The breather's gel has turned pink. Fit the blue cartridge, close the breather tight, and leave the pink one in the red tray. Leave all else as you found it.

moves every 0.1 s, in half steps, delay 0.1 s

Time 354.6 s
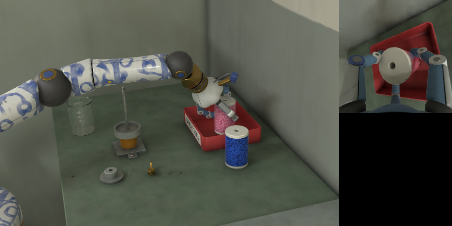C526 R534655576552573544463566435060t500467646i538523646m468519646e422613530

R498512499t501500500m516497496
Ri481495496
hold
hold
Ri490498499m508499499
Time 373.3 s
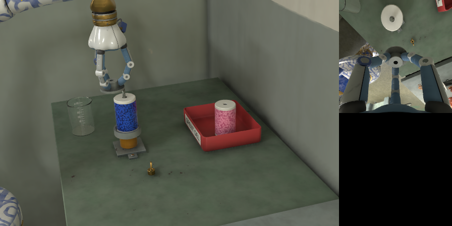C526 R459613542500600499568499426027t500479646i519512646m481511646e379569531

R521510592503480500500
R514518565503486500500
R508522538503490500500i484489492
R503518518
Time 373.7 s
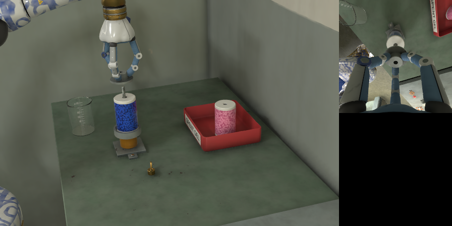C526 R462616558500600499577499436027t500479646i519512646m481511646e388575535

hold
hold
hold
R500508500
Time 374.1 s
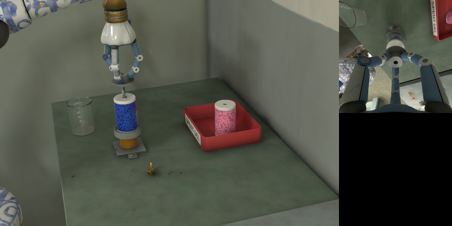C526 R462617560500600500577500437027t500479646i519511646m481511646e388577535

R500518500
R500522500
R498518499
hold
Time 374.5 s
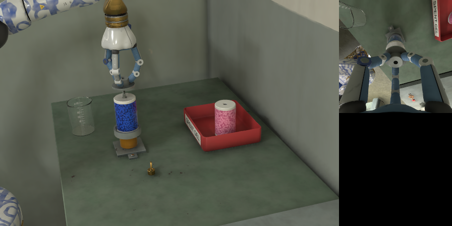C526 R462621560500600500577500437027t500479646i519511646m481511646e387577536

R500502500
R500500500
hold
hold
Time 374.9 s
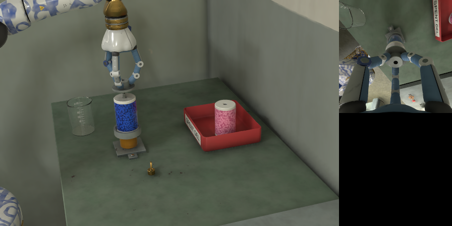C526 R462622560500600500577500437027t500479646i519511646m481511646e387577537

R500508500
R500518500
R500524500
R498524499
